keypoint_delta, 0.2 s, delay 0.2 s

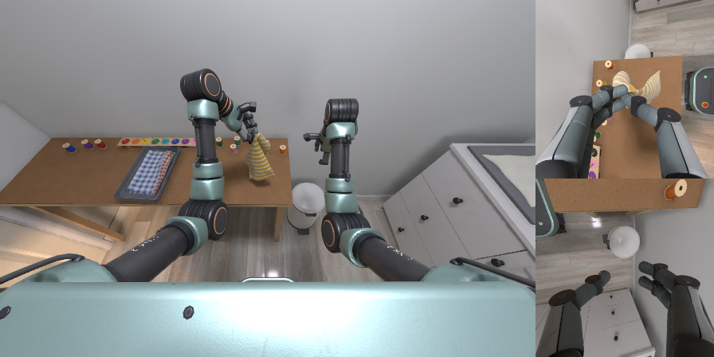R 207 529 464, 5 98 21, 0 -21 98, 39, tips 0 -29 145, 12 27 146, -12 27 146. L -54 431 480, 44 85 29, 0 32 -95, 0, tips 0 4 142, 12 -4 144, -12 -5 145. Base. Head 0 56. Camera 710, 0 83 56, 100 0 0

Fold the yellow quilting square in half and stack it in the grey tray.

R500500500500501496500499504t500500500i500500500m500500500 Lt500484490i500512494m500514493 B500500500
